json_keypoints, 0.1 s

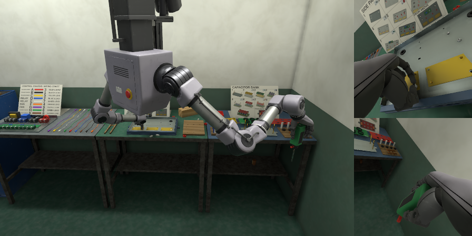R 554 -532 1063, 0 0 -100, 98 -21 0, 35, tips 16 21 124, 23 71 126, 5 71 126, -13 69 121, -32 65 109. L 314 506 813, 1 1 -100, -48 -88 -1, 0, tips 15 -36 108, 21 -53 110, 5 -45 63, -12 -43 57, -28 -40 51. Base. Camera -552 -862 1599, 62 68 -40, 74 -68 -1
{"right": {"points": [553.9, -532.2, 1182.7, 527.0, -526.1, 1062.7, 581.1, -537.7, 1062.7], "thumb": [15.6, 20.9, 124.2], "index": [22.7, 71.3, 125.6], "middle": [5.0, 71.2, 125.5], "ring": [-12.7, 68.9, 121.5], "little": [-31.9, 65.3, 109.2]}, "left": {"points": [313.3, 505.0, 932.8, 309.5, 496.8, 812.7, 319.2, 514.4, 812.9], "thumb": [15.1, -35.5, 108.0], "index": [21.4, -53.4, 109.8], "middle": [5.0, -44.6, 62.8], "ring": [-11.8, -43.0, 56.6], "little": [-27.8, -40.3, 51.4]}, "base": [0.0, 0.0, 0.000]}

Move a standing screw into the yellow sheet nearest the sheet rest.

{"right": {"points": [554.1, -532.2, 1183.7, 534.5, -527.7, 1063.7, 574.1, -536.3, 1063.7], "thumb": [20.4, 64.9, 105.2], "index": [20.6, 45.8, 116.6], "middle": [5.0, 55.9, 120.5], "ring": [-12.7, 62.9, 119.6], "little": [-32.1, 65.2, 109.2]}, "left": {"points": [313.9, 504.7, 932.4, 310.1, 496.4, 812.3, 319.8, 514.1, 812.5], "thumb": [16.1, -39.7, 106.3], "index": [20.5, -49.0, 107.3], "middle": [5.0, -44.6, 62.7], "ring": [-11.5, -42.2, 57.0], "little": [-27.3, -39.6, 51.9]}, "base": [-0.1, 0.0, 0.000]}
